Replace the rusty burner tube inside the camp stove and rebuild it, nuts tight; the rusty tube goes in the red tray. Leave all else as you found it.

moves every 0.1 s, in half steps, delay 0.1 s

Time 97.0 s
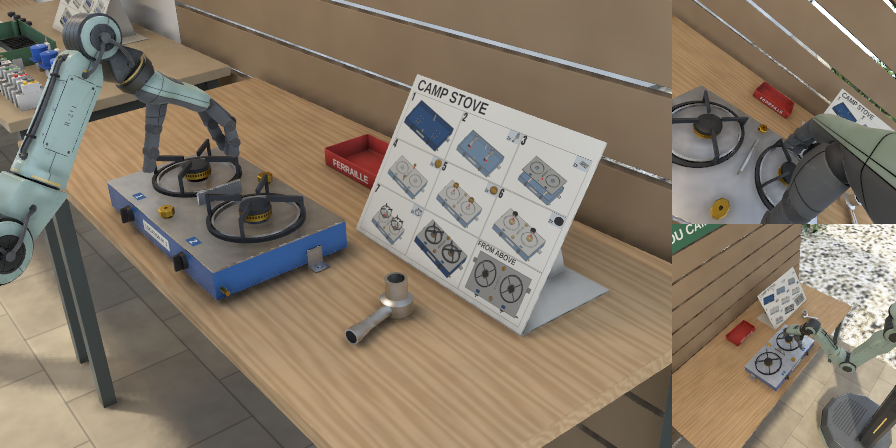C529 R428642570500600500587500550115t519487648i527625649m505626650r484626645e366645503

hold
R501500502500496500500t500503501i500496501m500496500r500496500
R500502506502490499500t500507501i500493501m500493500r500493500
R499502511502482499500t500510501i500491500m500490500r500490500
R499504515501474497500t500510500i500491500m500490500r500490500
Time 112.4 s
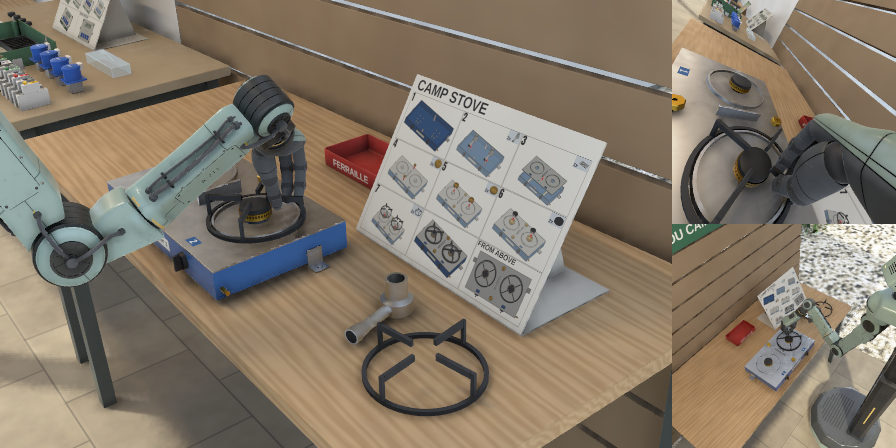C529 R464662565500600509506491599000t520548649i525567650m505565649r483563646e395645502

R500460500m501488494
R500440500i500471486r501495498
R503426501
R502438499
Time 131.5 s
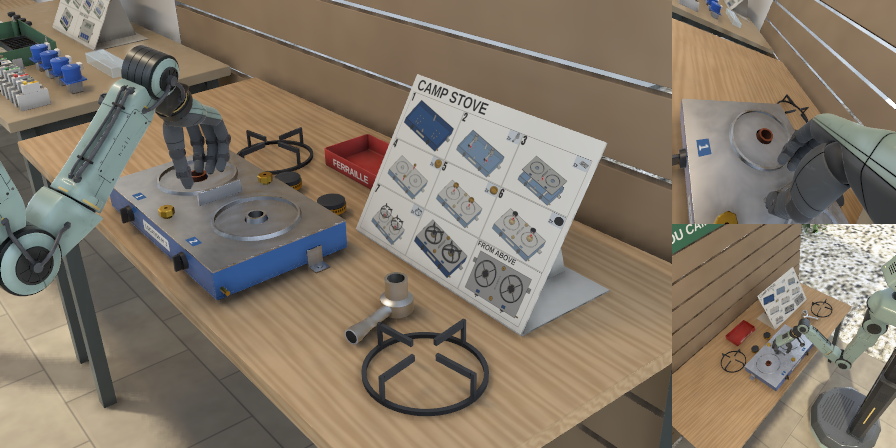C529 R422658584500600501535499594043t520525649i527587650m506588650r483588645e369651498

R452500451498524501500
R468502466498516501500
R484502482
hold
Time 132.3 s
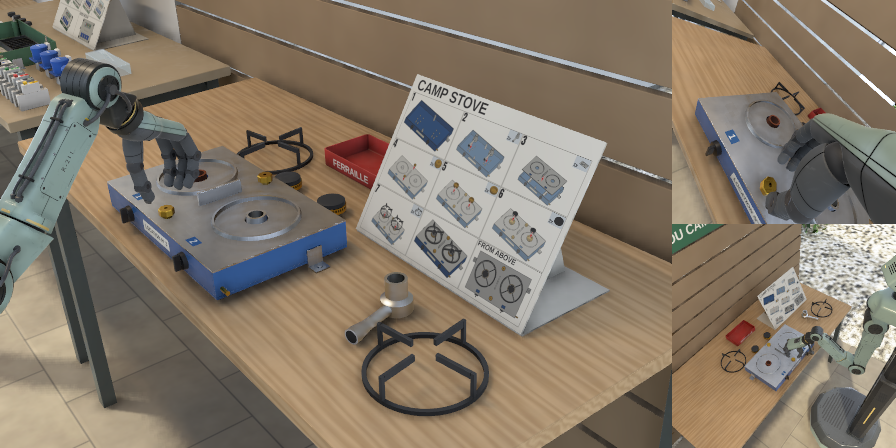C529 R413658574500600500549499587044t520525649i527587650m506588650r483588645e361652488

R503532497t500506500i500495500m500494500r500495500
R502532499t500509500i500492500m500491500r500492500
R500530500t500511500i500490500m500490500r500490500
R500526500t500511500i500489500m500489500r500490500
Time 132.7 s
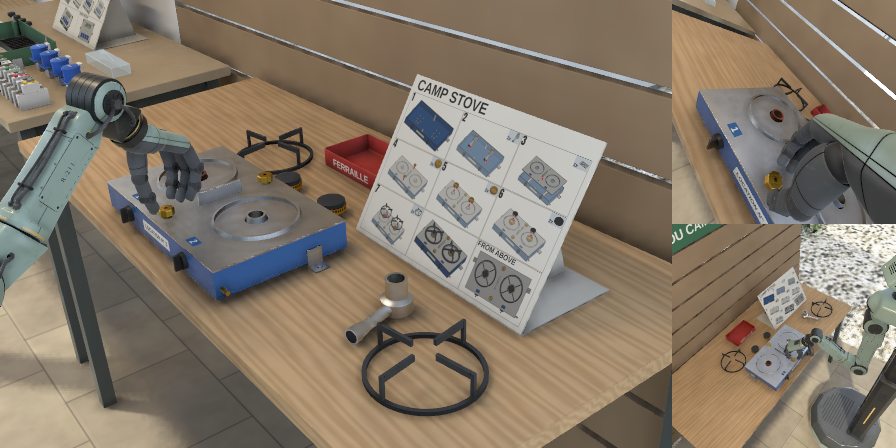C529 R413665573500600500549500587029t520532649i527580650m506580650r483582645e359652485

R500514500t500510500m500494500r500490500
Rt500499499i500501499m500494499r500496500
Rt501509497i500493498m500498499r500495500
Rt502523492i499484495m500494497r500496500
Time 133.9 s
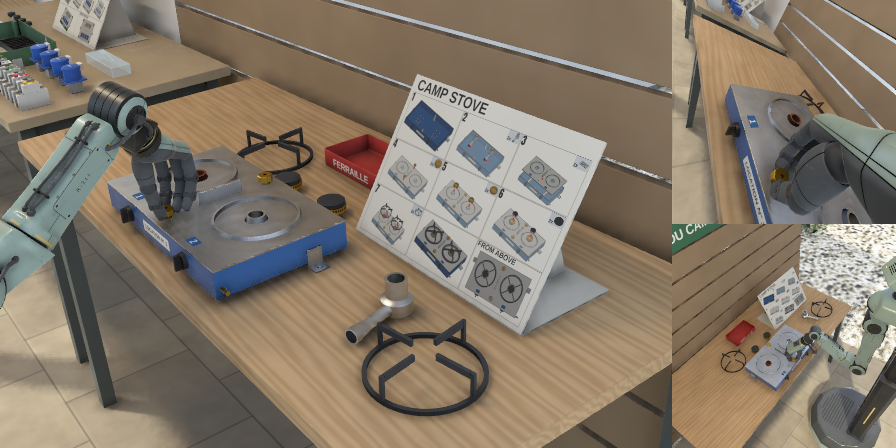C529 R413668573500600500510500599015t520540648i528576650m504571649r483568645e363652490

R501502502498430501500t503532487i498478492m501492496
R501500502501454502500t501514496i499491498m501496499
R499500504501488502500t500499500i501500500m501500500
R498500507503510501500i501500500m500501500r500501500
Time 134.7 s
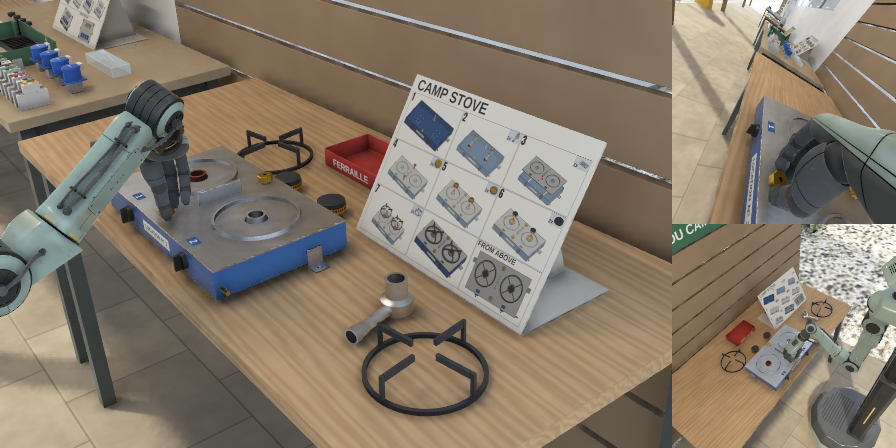C529 R413667575499600505486495599026t519531649i528578651m504573649r483570645e366652492

R518502536t502498499i500508500m501510501r500512500
R516502547t501499499i499509500m501511501r500513500
R505504553t500500498i499510499m501511500r500514500
R484500547t503501499i499510500m500511500r500513500
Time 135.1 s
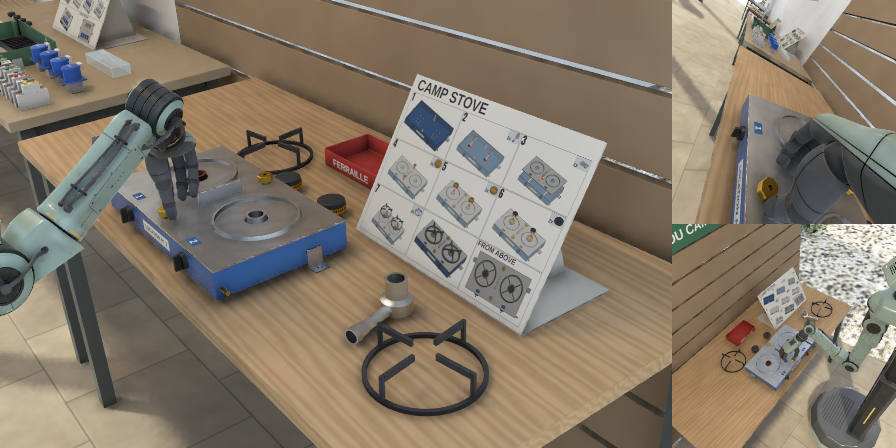C529 R416668582499600506491494599052t516516649i528588650m505585650r483584645e370651497

R466498537t506501499i500508500m500509500r500510500
R458498514t509500500i500504500
R456500489t511498501i500500499
R470500468t510495501i500499500
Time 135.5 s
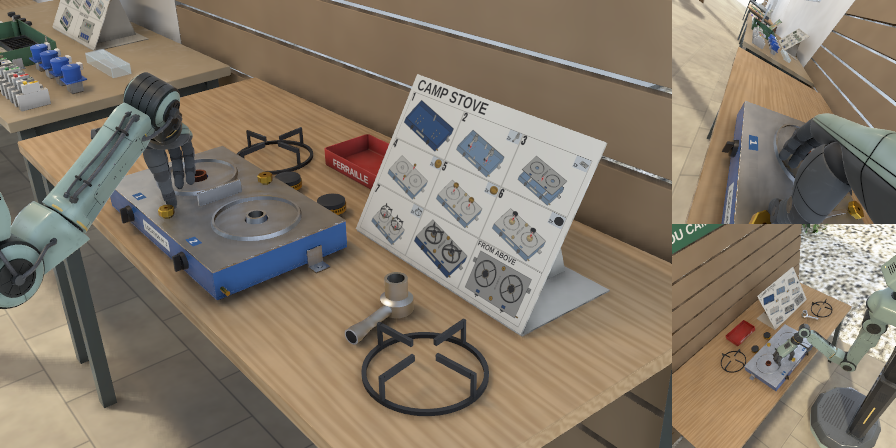C529 R410667588500600506490494599055t517522647i527597650m505595650r483596645e368652496

R494502458t505494501
R518500465t498498501
R533500479t496500501
R536500501500500500500t495501501
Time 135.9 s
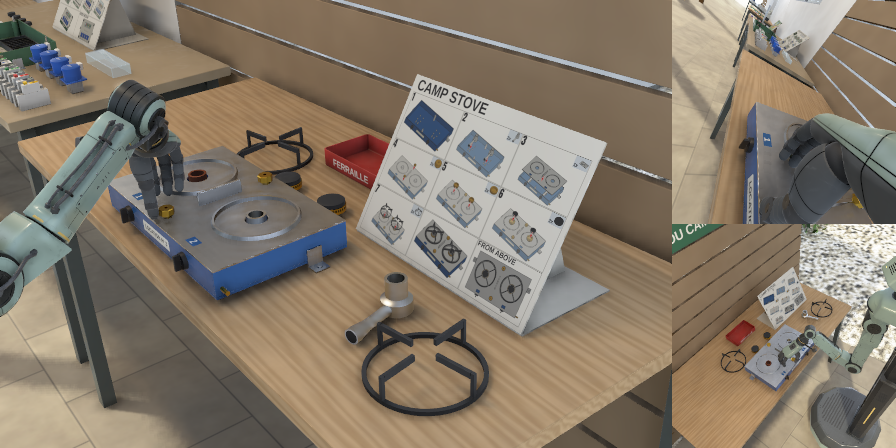C529 R410667580499600507491493599061t525516649i527596650m505595650r483596645e365652492

R533500518t493501500
R523500532t492506500
R509500541t492511499
R487500542t497515499
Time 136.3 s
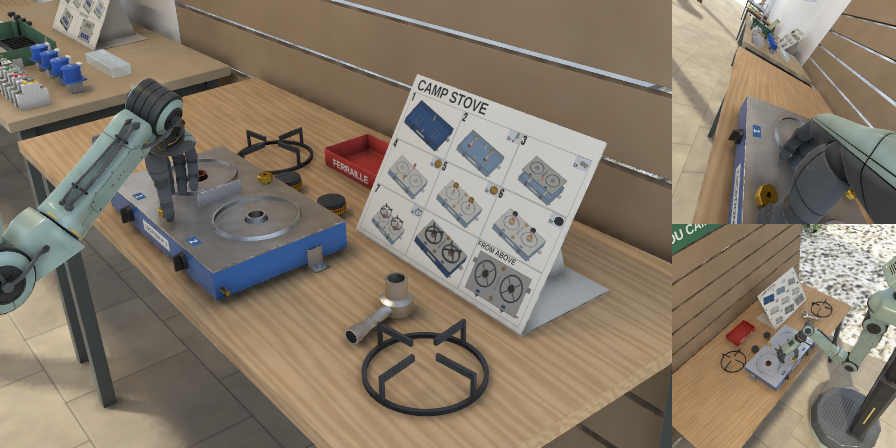C529 R416668584499600507491493599070t516507649i527596650m505595650r483596645e370651497

R469498533t502514500
R459500509t506510500
R459500484t506504500
R477498468t504497501
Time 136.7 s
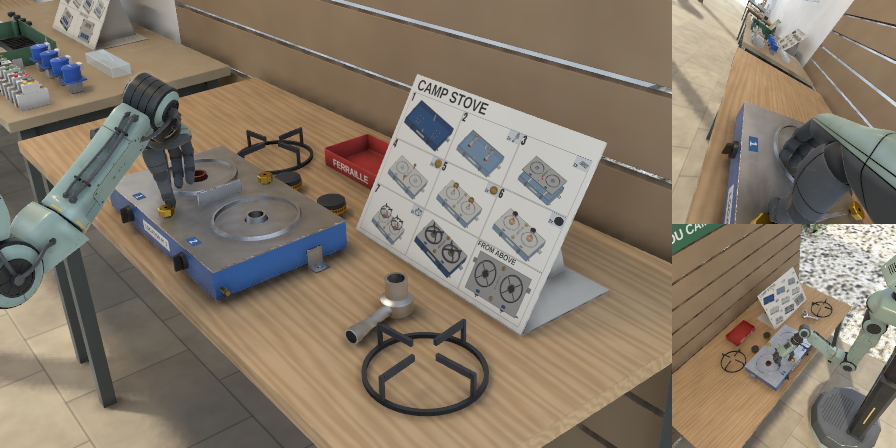C529 R409668588500600506491493599053t516524648i527596650m505596650r483596645e367652496

R497500459t503494501
R518502465t501491501
R534502476t497489500
R539502498t495490500
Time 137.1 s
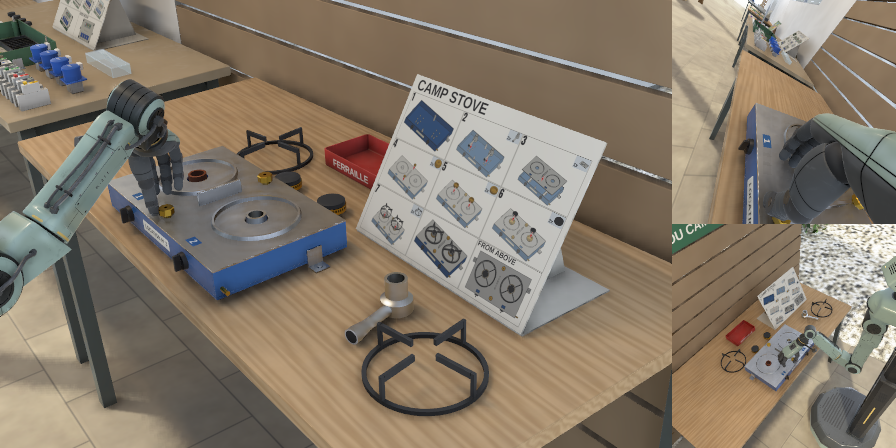C529 R409667581499600507491493599056t526521649i527596650m505596650r483596645e365652492

R538500519t491493500
R526500534t491500500
R509500541t492507500
R488500540t496511500
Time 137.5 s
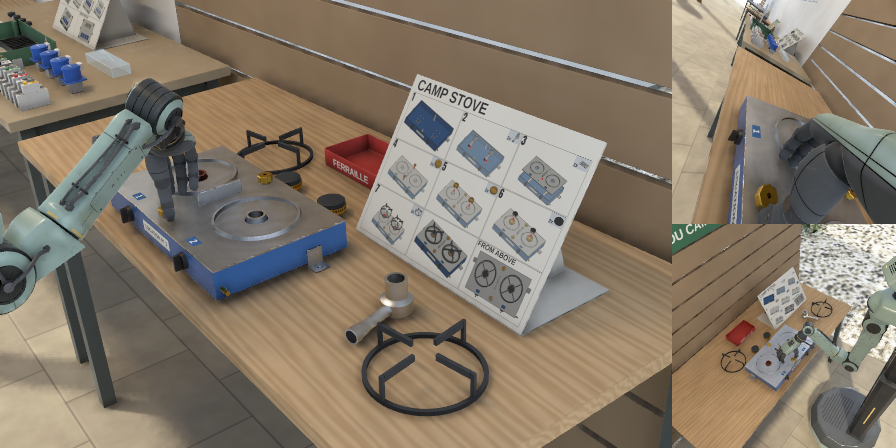C529 R416668584499600507491493599072t516505648i527596650m505596650r483596645e370651497

R471498533t501513500
R461498511t507512500
R457500485t510508500
R469502464t511501501
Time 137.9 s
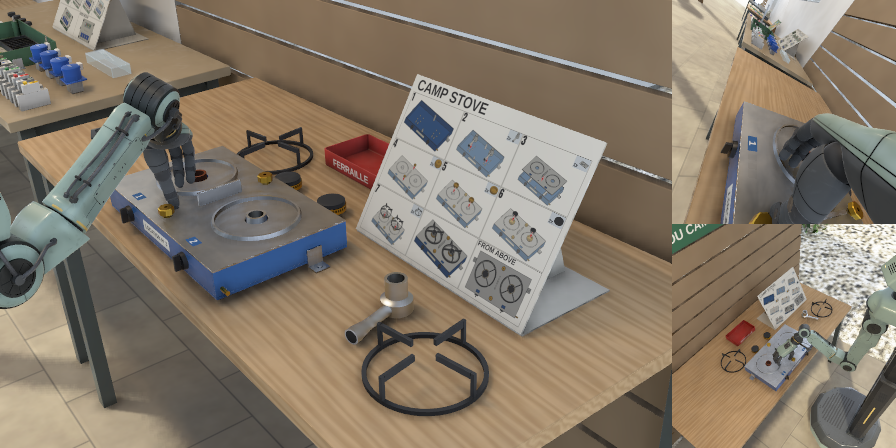C529 R410667588500600507490493599054t512522647i527596650m505596650r483596645e368652496

R488502451t509496501
R514502460t505493501
R537502477t501493501
R533502491t497495501
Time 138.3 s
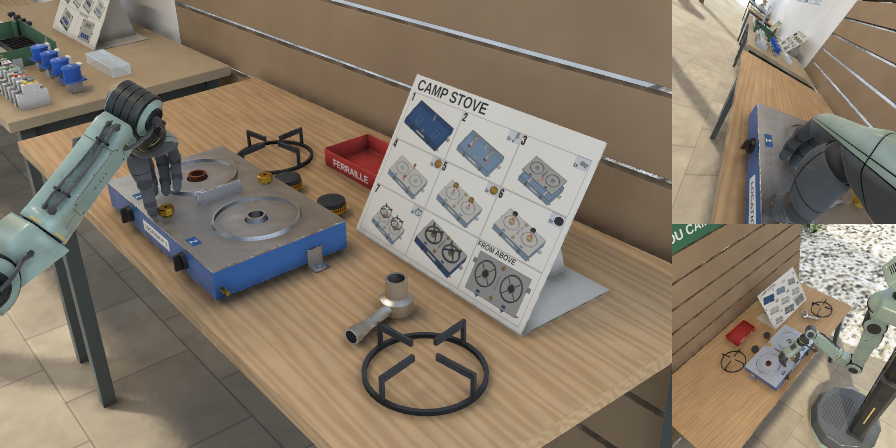C529 R409667580499600507491493599056t525521648i527596650m505596650r483596645e365652492

Rt493496500
Rt492499500
Rt493501499
Rt494502499
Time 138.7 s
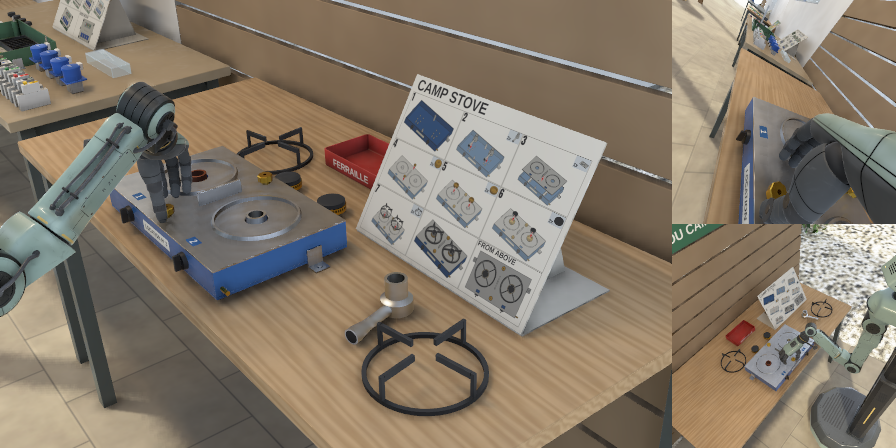C529 R412668579499600507491493599063t521514649i527596650m505596650r483596645e365652492

R503500503t496503499
R511500513t498504500
R521498525t499505500
R518500534t500507500
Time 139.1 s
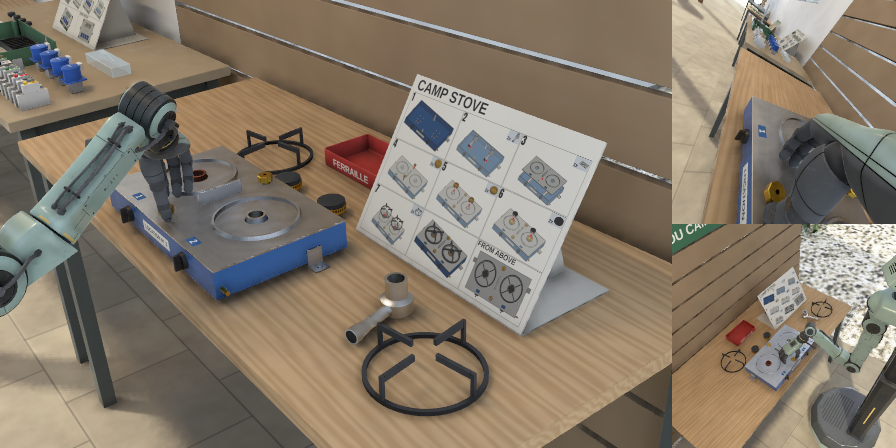C529 R414668580499600507491493599066t517511648i527596650m505596650r483596645e368652495

R505500540t501510500
R485500539t504510500
R468498530t506509500
R460500507t507506500
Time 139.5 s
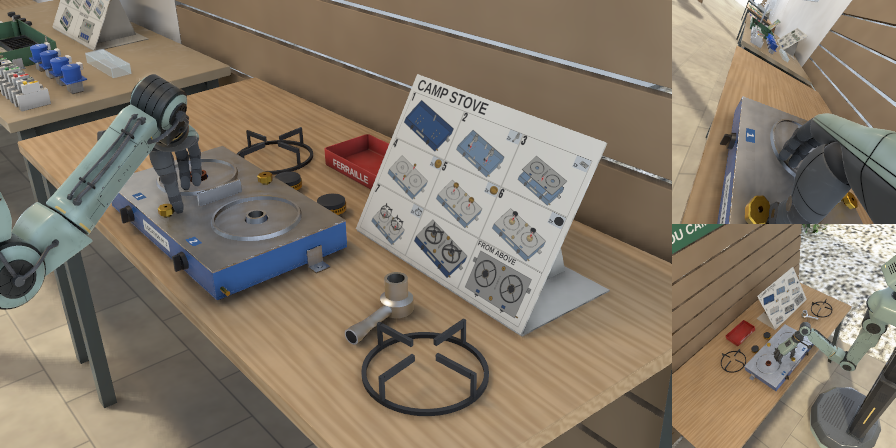C529 R414667588500600507491493599058t514519648i527596650m505596650r483596645e370651498

R460502482t507501500
R476500466t503497501
R495500460t501494501
R518502465t498493501
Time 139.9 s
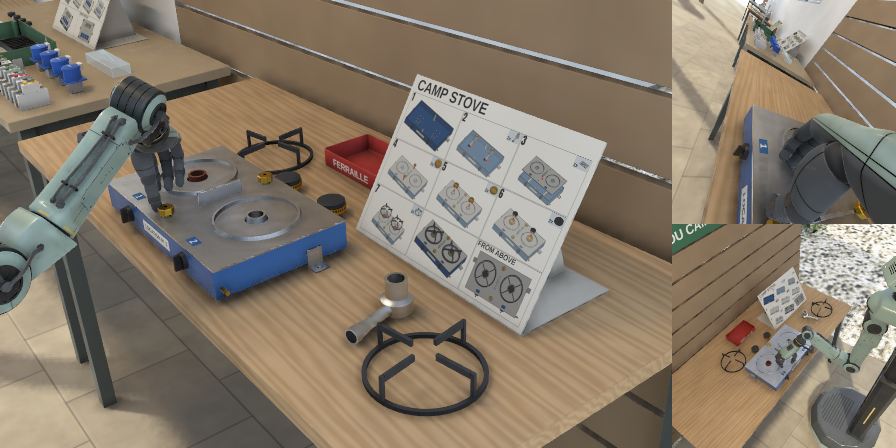C529 R407667584500600507491493599053t523524648i527596650m505596650r483596645e365652492

R534502476t496492500
R539502498t494493500
R538502519t491495500
R526500534t491502499
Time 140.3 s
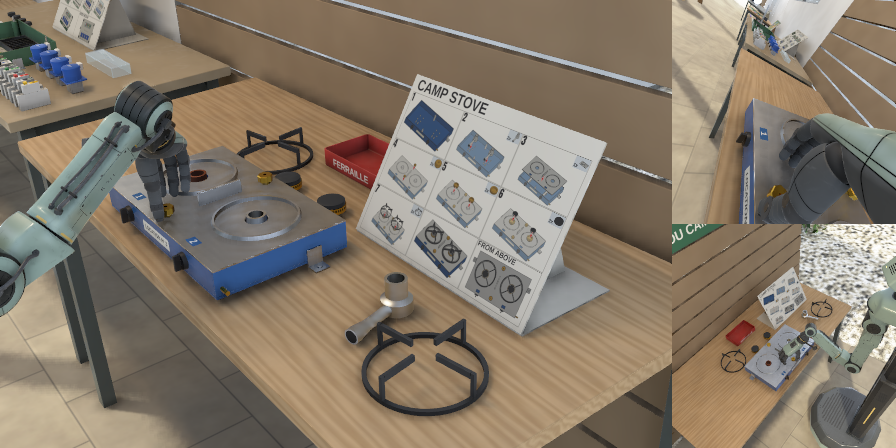C529 R413667580499600507491493599067t524509649i527596650m505596650r483596645e367652495

R509500541t493508499
R488500540t497511500
R468498532t502511500
R459498509t507510500
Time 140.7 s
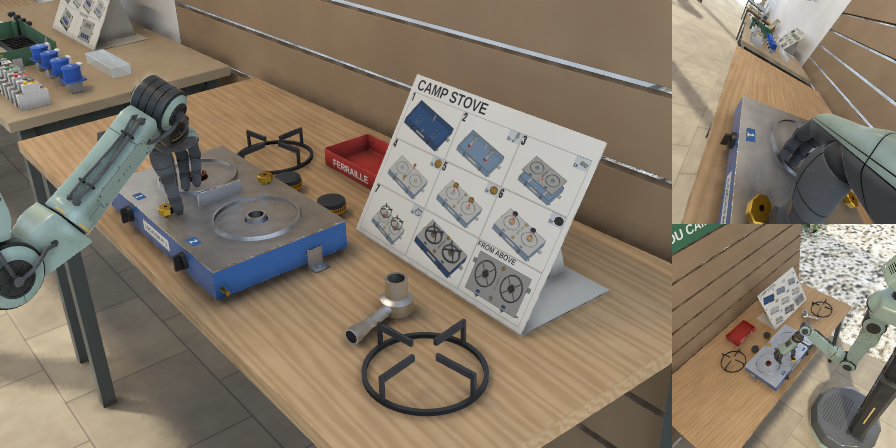C529 R414668588500600507491493599064t510512648i527596650m505595650r483596645e370651498

R459500484t510506501
R474502465t510500501
R494502456t508495501
R517502463t504492501
